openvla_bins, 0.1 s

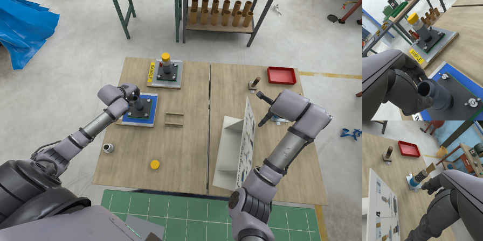R 367 -15 657, -4 48 88, 80 -51 32, 96, tips 15 -12 123, 26 105 124, 5 106 125, -16 106 122, -40 102 103. L -254 -122 877, -2 36 93, -31 89 -35, 31, tips 15 -24 124, 22 -70 125, 5 -70 125, -12 -43 56, -28 -40 50. Base. Camera 923, 0 -36 -93

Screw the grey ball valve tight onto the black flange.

128 128 128 128 128 128 255 128 128 128 128 128 128 128 128 128 128 128 128 128 128 128 128 128 128 128 129 132 44 128 128 128 128 128 128 128 128 128 128 128 128 128 128 128 128 128 128
